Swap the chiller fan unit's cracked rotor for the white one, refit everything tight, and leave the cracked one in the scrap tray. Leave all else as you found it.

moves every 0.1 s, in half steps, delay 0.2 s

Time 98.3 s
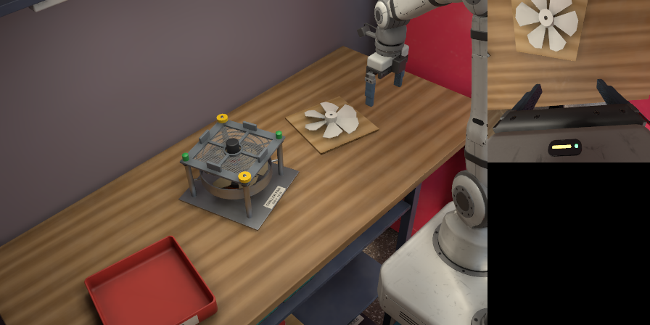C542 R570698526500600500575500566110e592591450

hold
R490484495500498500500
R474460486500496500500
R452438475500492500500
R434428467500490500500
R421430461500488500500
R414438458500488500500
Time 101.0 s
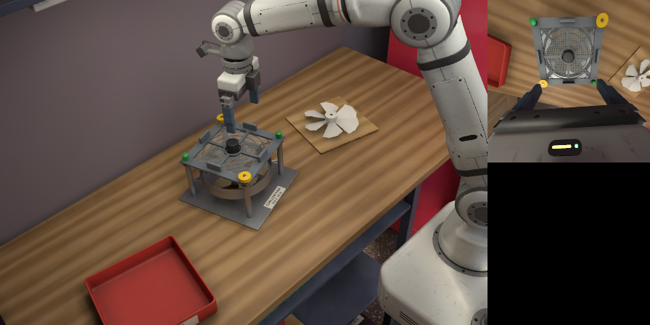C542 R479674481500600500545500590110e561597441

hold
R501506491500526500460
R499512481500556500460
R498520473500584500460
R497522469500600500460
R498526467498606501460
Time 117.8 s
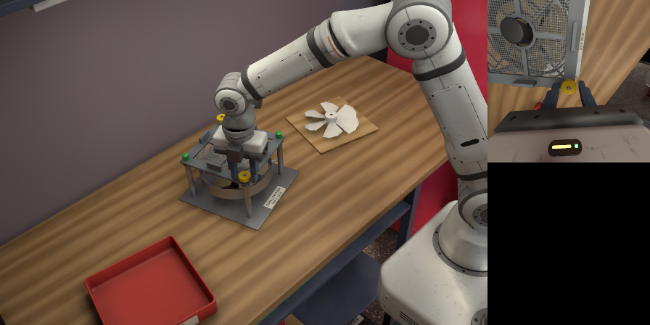C542 R478701457500600501593500463038e556598434

hold
hold
hold
hold
hold
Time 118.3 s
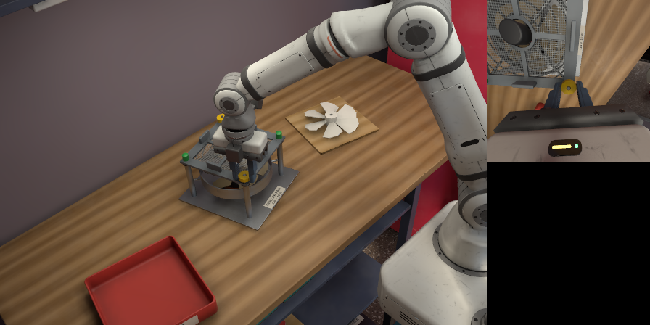C542 R478701457500600501593500463029e556598434

R500498500500474500500
R500498500500430500490
R500498500500398500500
R500498500500386500500
R500498500500384500500
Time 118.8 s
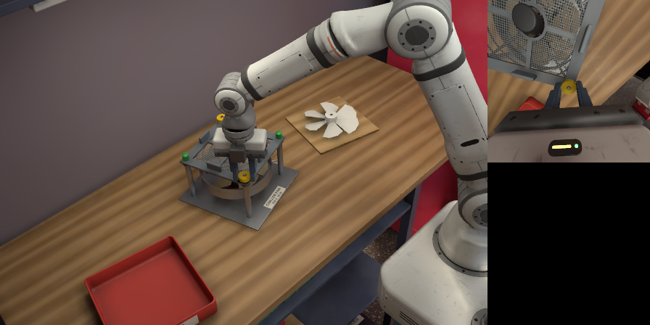C542 R478701457500600500599500515029e556598434

R500498500500386500500
R500498500500386500500
R500498500500384500500
R500498500500384500500
R499498498500384500500
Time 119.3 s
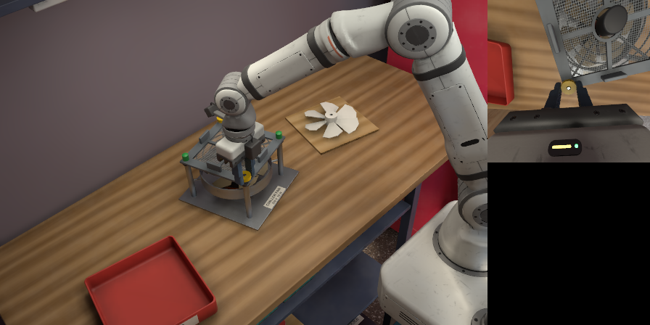C542 R478701457500600500547500588029e556597434

R499498498500384500500
R499498498500384500500
R499498498500386500500
R499498498500386500500
R499498498500384500500
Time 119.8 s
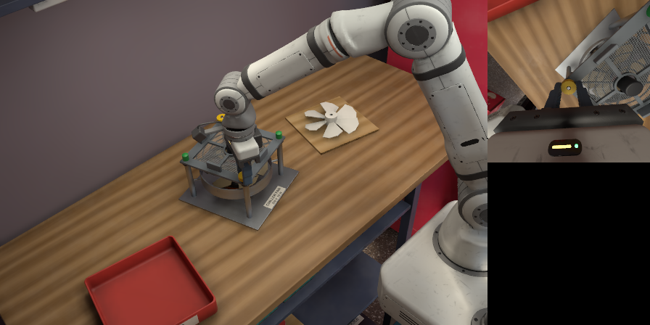C542 R478700457500600500448500585029e556598434

R499498498501384502500
R499498498501384502500
R499498498500384500500
R499498498500384500500
R501498497501384502500
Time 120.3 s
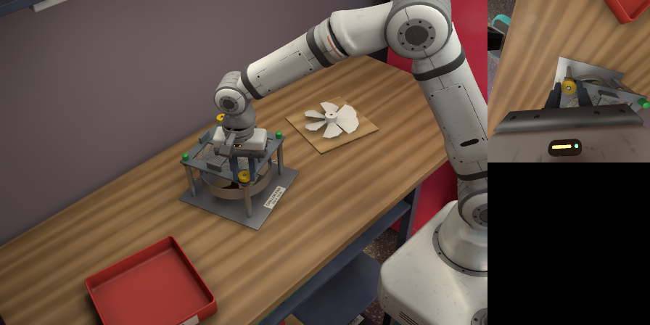C542 R478700457500600500400500499029e556598435

R501498497501384502500
R501498497500386500500
R501498497500410500500
R501498497500454500500
R501498497500486500500
